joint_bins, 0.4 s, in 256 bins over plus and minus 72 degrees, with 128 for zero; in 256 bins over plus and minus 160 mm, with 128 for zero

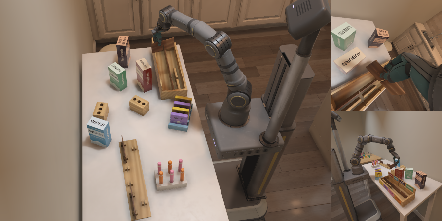R joints 22 23 -38 82 9 56 10, 366 -386 258, -9 19 -98, 36 -91 -21, 0, tips 14 34 104, 17 44 105, 6 44 105. Torso joints 575. Base. Camera 542 996 1373, -10 -64 -76, -99 15 1

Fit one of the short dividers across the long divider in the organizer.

155 158 131 96 142 137 129 0 128 128 128 128 128 128 128 128 128 128 128 128 128
